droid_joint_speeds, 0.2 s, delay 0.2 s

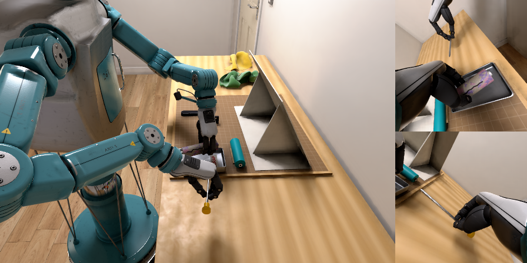R joints 14 79 -40 132 9 -58 81, 422 -350 102, 21 -3 -98, 97 -15 21, 1, tips 15 38 124, 20 54 125, 4 55 125. L joints 55 -4 -62 75 50 -74 -11, 430 -127 73, -9 12 -99, -25 96 14, 29, tips 15 -23 124, 21 -67 125, 4 -67 125. Torso joints 330. Camera 368 -809 638, 5 81 -59, 100 -6 0

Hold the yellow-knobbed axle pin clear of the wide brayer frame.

[0.01, 0.00, 0.00, -0.01, 0.01, 0.01, -0.01, 1.00, 0.000, 0.000, 0.000, 0.000, 0.000, 0.000, 0.000, 0.000, 0.000, 0.01, -0.02, -0.01, -0.03, 0.00, -0.01, -0.02, 0.86, 0.000, 0.000, 0.000, 0.000, 0.000, 0.000, 0.000, 0.000, 0.000, 0.000]
